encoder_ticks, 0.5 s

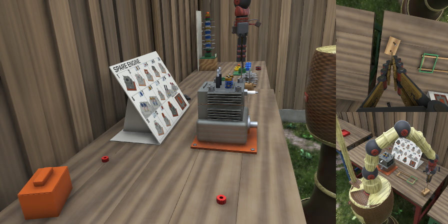R joints 36 14 37 92 0 36 -48, 471 -314 183, 0 0 -100, -21 98 0, 4. Torso joints 271. Base. Camera 405 1088 381, 31 -89 -33, -95 -31 -7
2452,2208,2465,3098,2049,2463,1503,4,271,0,0,2048

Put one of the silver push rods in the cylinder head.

2303,2097,2447,3180,2048,2519,1683,0,271,0,0,2048
